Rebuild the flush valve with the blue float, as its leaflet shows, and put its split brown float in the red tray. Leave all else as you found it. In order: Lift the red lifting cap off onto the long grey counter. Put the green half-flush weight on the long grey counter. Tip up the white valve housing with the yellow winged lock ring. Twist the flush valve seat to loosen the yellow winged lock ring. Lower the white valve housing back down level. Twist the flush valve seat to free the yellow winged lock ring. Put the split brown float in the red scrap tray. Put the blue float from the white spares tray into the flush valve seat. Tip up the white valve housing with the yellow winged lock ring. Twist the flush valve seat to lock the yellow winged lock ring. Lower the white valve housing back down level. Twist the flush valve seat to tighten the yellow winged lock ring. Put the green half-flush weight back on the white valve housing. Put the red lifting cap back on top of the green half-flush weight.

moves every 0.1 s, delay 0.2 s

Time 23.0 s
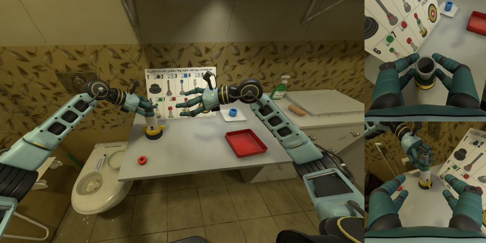C543 R507565350415541532535500594074t519454631i519545631m481546631r481454631e601584289 L466583368562564545559500419014t519517629i519487627m481473631r481527631e403569275 E489541

L500461498m500504500r500496500
L500452498r500495499
L500446498m500505499
L498446495500501500500r500494499
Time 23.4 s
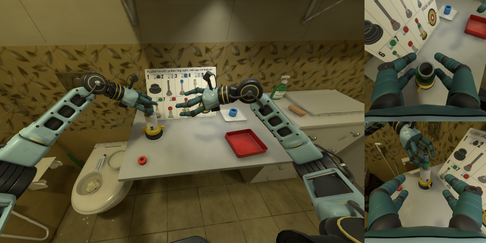C543 R507565350415541532535500594074t519454631i519545631m481546631r481454631e601584289 L466574368562564545559500419034t519525632i519475631m481472632r481528632e404565276 E489541

L490458482500506500500
L481476466500512500500m500506499r500494499
L472499453500517500500r500493499
L469518448500519500500m500507498r500493498
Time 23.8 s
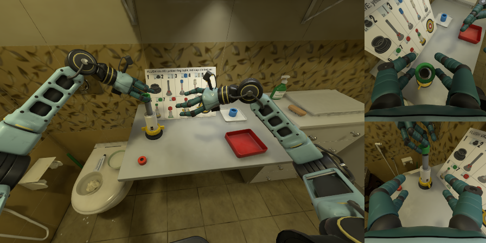C543 R507565350414541532535500594074t519454631i519545631m481546631r481454631e601584289 L464560364564564542555500417034t519525632i519475631m481472632r481528632e403559277 E489541

L472537453500517500500
L478552461500514500500m500508498r500492498
L485563472
L491570481499506500500
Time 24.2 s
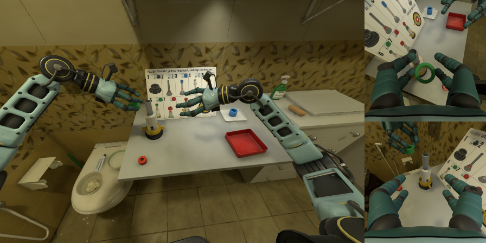C542 R507565350414541532535500594074t519454631i519545631m481546631r481454631e602584290 L456568350570564532540501409035t519525632i519474631m481472631r481528631e394565268 E489541

L494574488m500509499r500491498
L496574491
L497573493r500490498
L498571493m500510498
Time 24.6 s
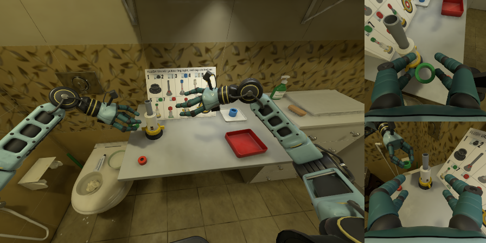C542 R507565351414541532535500594074t519454631i519545631m481546631r481454631e602584289 L453590346572564528536500407035t519525632i519474631m481472631r481527631e391575260 E489541

L498562494
L498552495r500490498
L499540497m500511497r500489498
L500531498
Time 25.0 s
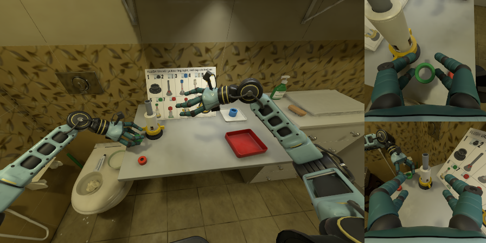C542 R507565351415541532535500594074t519454631i519545631m481546631r481454631e602584289 L453610344572564527536500407035t519525632i519474631m481473632r481527631e391582256 E489541

L500520499
Lm500511497r500488497
hold
Lm500512497r500487497
